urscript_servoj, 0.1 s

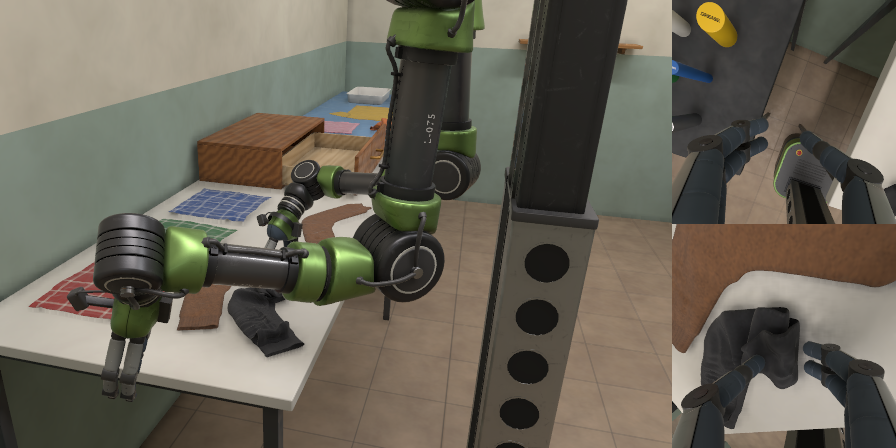R joints 15 -12 96 55 -80 88, 410 -180 43, 9 23 -97, -36 -90 -25, 42, tips 0 -30 146, 12 29 147, -12 29 147. L joints 36 -3 108 43 -106 77, 433 373 150, 20 6 -98, 26 -97 0, 34, tips 0 26 145, 12 -25 147, -12 -25 147. Torso joints 751. Base. Camera 21 938 642, 20 -91 -37, -97 -23 3
servoj([0.2576, -0.2155, 1.6695, 0.9608, -1.4044, 1.5444]) # right
rq_move(171) # right
set_thumb([0.000, -0.030, 0.146]) # right
set_index([0.012, 0.029, 0.147]) # right
set_middle([-0.012, 0.029, 0.147]) # right
servoj([0.6247, -0.0607, 1.8936, 0.7513, -1.8415, 1.3371]) # left
rq_move(187) # left
set_thumb([0.000, 0.026, 0.145]) # left
set_index([0.012, -0.025, 0.147]) # left
set_middle([-0.012, -0.025, 0.147]) # left
set_torso([0.751])
set_base([0.000, 0.000, 0.0000])

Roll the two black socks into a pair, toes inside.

servoj([0.1981, -0.2036, 1.6328, 0.8823, -1.3407, 1.5750]) # right
rq_move(170) # right
set_index([0.012, 0.028, 0.147]) # right
rq_move(186) # left
